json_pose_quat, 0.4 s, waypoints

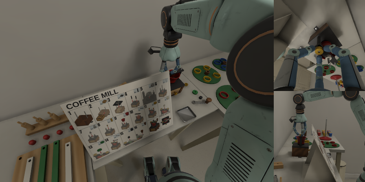R 481 39 178, -3 -14 -99, 68 -73 8, 28, tips 0 -22 147, 19 11 146, -19 11 147. Camera 52 209 557, 61 0 -79, -1 -100 0
{"arm": {"position": [0.481, 0.039, 0.178], "rotation": [0.060, 0.929, 0.362, -0.041], "gripper": 0.028, "thumb": [0.000, -0.022, 0.147], "index": [0.019, 0.011, 0.146], "middle": [-0.019, 0.011, 0.147]}}

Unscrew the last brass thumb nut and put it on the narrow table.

{"arm": {"rotation": [0.074, 0.993, -0.092, -0.009], "thumb": [0.000, -0.022, 0.146]}}
